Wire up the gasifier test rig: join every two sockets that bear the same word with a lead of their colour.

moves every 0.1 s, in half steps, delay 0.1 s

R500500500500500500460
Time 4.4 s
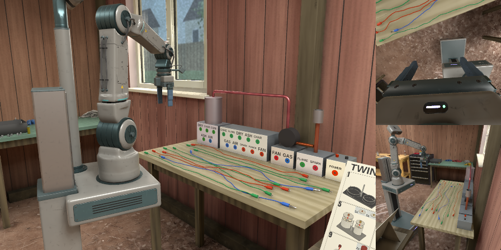C512 R472551584500600500546500411110e439470506

R504498493500500500460
R510496483500500500460
R522492464500500500460
R532490444500500500462
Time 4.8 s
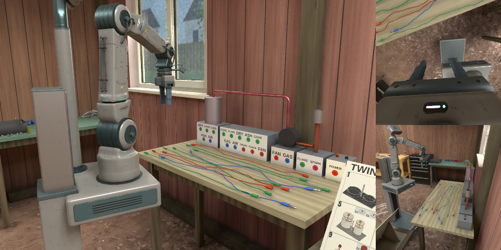C512 R474550580500600500546500411033e438470504

R543486426
R551482412
R555480407
R556482405
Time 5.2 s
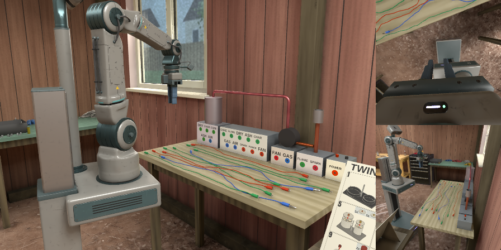C512 R485547562500600500546500411026e434470494

R557482406
R557482406500502500500
R552484410
R546486420
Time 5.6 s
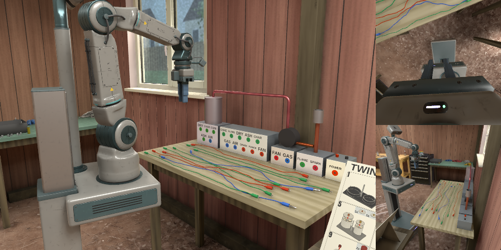C512 R497543543500600501545501411026e430471487

R535488442
R524492461
R512496480
R505498491
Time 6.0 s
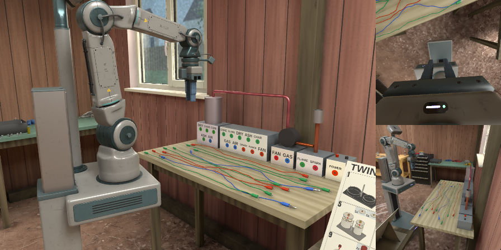C512 R502541533500600500545500411026e429471486

hold
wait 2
B500500502
B500500511
B500500527
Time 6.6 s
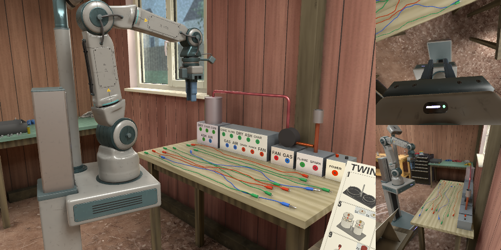C512 R502541534500600500546500411026e429471486

R499500502 B500500545
B500500558
R499500502 B500500566
B500500568
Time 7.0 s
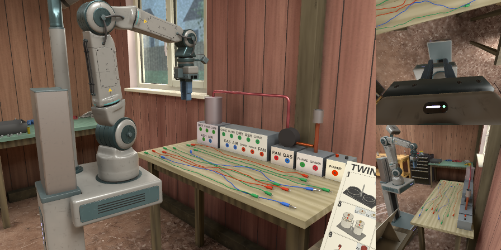C512 R495541546500600500559500419026e430471487

B500500565
B500500556
B500500543
B500500526
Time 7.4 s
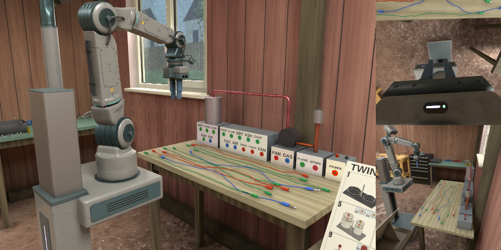C512 R485541557500600500572500431026e431471489

B501500510
R502500499 B509500500
B521500498
B534500498
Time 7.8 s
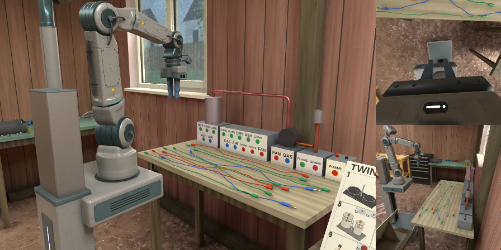C512 R486541560500600500573500432026e434471492

B545500499
B554500500
B560500501
B564500501
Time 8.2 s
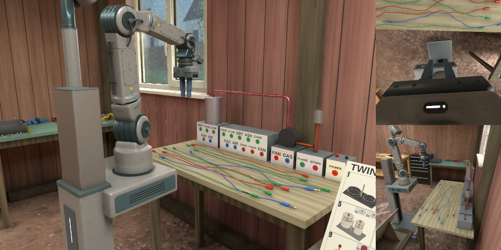C512 R501541577500600500573500432026e449471508

B565500501
B562500501
B557500501
R499498498 B549500500
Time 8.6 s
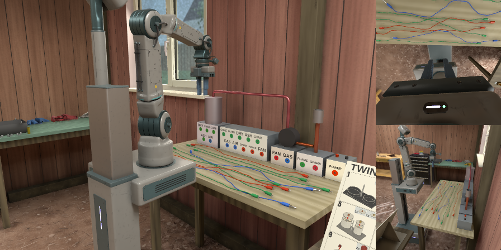C512 R520541597500600500573500432026e467471527

B540500500
B528500500
B515500500
hold
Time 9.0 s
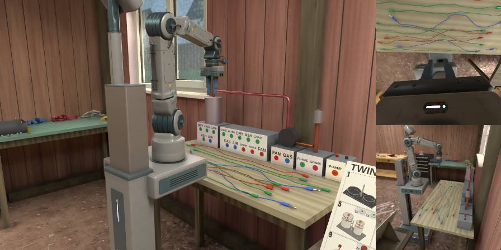C512 R529541607500600500573500432026e476471537

hold
hold
hold
hold
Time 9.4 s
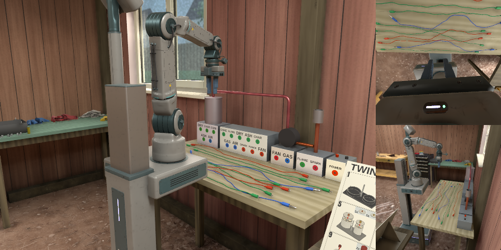C512 R528541606500600500573500432026e476471537

hold
R498506507500500500532
R496514518500498500500
R493528539502494499500
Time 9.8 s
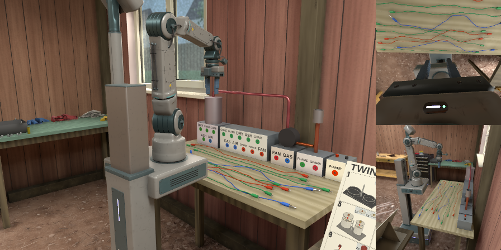C512 R528543608500600500574500432058e476471538

R491540556503490498500
R486552572506486495500
R485560584508482494500
R484564589509478493500
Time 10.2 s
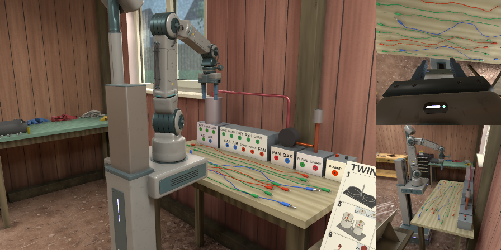C512 R525553622503600504580500440058e480470548

R484564592509474493500
R481564592512474493500
R482564590513474494500
R484564592512476496500
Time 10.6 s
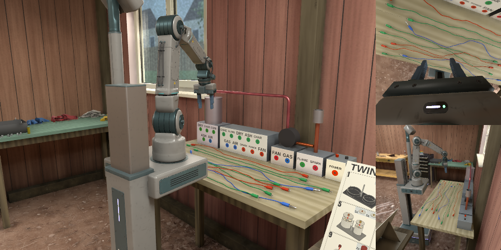C512 R521567642506599512590500456058e483470564

R484564592512476496500
R482564593513474494500
R481564592513474494500
R482564593512474496500
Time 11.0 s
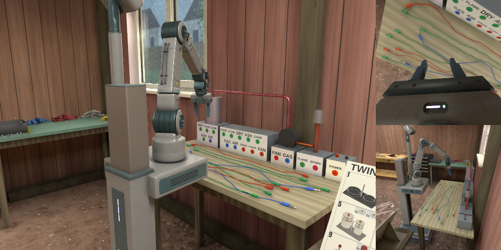C512 R517581661506597521596500473058e486475582

R482564593513474497500
R481564592513476497500
R478564589513476497500
R474566589514474499500
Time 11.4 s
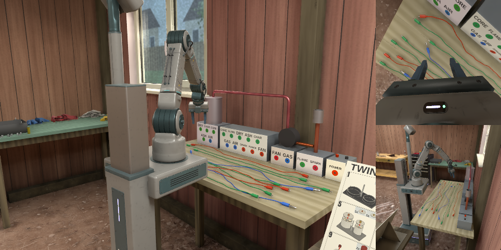C512 R513595681503595530600500491058e491483599

R471566589513474500500
R469566586514474502500
R469566586514472502500
R474566587514474502500
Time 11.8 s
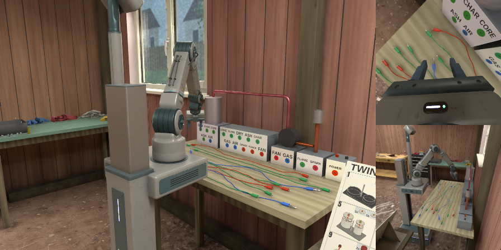C512 R506609700495592539599500511058e498495614

R481564589514476502500
R488562588511476501500
R497560587511478501500
R504554576510482503500
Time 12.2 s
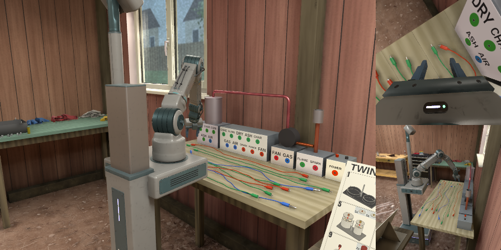C512 R503623718487589545596500528058e507512627

R508546562507488502500
R508530542506492501500
R504518525
R503508510
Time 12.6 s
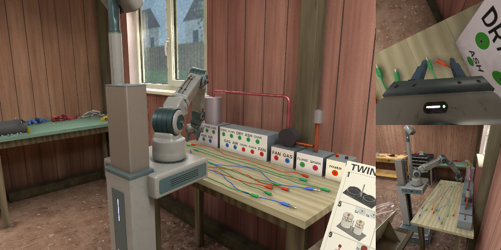C512 R504630728483587547594500534058e511524632

hold
hold
hold
hold
R499502498500492500524
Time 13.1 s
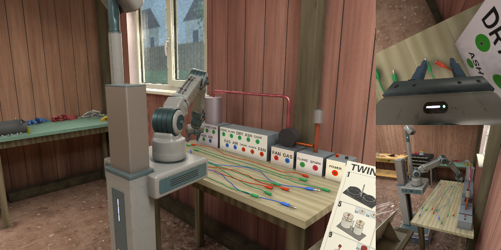C512 R504630729483587547594500534058e512525633

R496504495500484500500
R495510491498476501500e526518497
R494512489498468501500e530524496
R491514489501466502500
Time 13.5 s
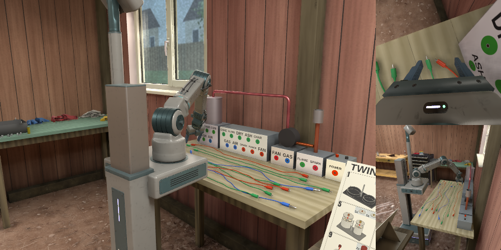C512 R503632727475587543587500550082e517528632

R494514489501468502500
R494518492500476500500
R496522495498486501500
R495518494498494504500
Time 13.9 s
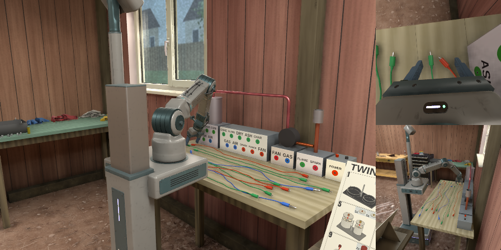C512 R502636726468587538576500564082e521534632

R494512492495498507500
R487504487495500507500
R480502478494500505500
R475502469495500504500
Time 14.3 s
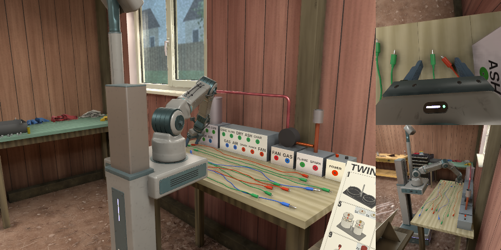C512 R500637723464586536576505565082e523535631

R474502467
R480492475
R490480487498500501460
R509468508502498499460
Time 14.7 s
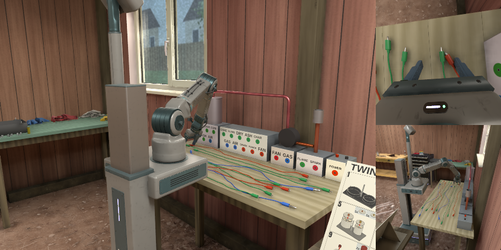C512 R496635718464586535576506565069e523530629

R523466523503496495462
R530472532505494493500
R525482529503496495500
R516490518503498498500
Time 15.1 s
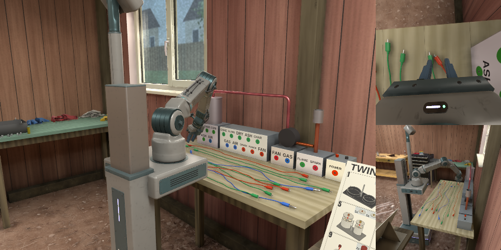C512 R501629724466587536574501568031e522530630

hold
hold
hold
hold
R499506496500492500497
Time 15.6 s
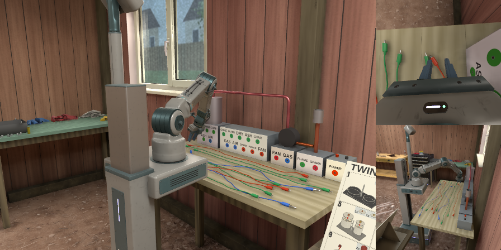C512 R502628725466586537574500568031e522530630

R498514491500486500500
R499522488498480501500
R499528488500478500500
R498532491500484500500
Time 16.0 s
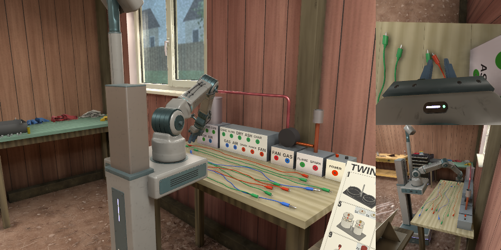C512 R502633723461587532564500577028e525535630

R498530497
R494522505500498500500
R489514509
R480516511
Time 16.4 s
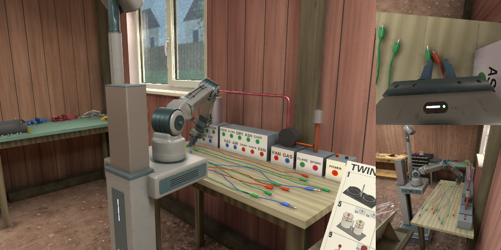C512 R501636723460586531561500579028e525539631

R477516513
R477520510
R482520504
hold
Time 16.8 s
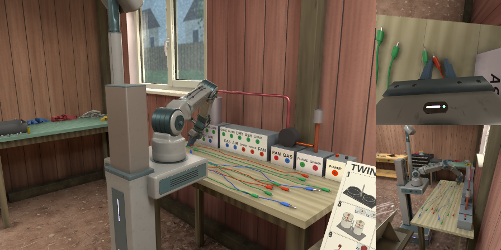C512 R499637724460587531561500579028e524540633

R490516503500500500472
hold
hold
hold
